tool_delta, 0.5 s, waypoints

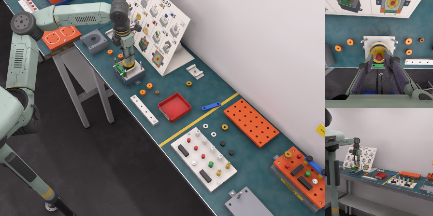R -182 1023 958, 0 100 0, 60 0 -80, 30. Base. Camera 1144, -2 83 56, 100 3 0

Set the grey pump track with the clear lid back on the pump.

R500500477 B500500500
